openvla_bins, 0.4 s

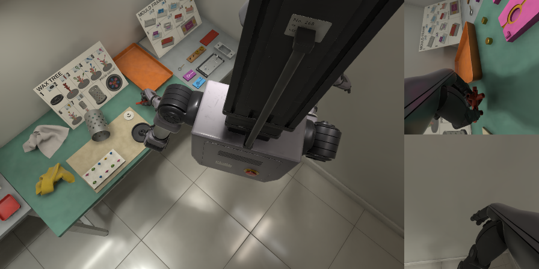R 673 -241 1392, -1 34 94, 95 -29 12, 96, tips 15 -12 123, 26 105 124, 5 106 125, -16 106 122, -40 102 103. L -338 -193 1573, -73 27 62, 0 92 -40, 10, tips 14 -31 124, 21 -54 126, 5 -59 124, -11 -40 60, -27 -38 54. Base. Camera 1432, 4 -39 -92

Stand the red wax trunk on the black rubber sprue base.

128 128 128 128 128 128 255 128 128 128 128 128 128 128 128 128 128 128 128 128 128 128 128 124 118 128 128 128 0 128 131 129 129 127 128 128 127 128 128 127 127 128 128 127 128 128 128
